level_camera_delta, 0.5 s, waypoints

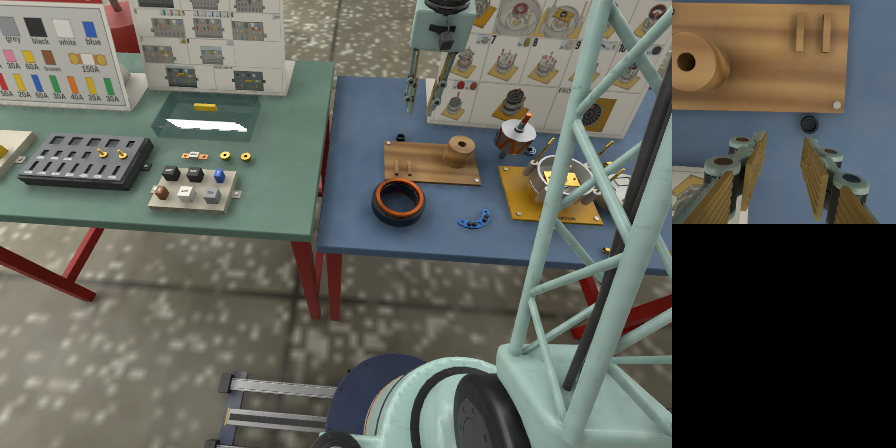R 231 526 711, 2 100 -1, -98 2 19, 39. Base. Camera 1443, 0 85 53, 100 0 0

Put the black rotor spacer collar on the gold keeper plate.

R464558498501485502499 B500500500
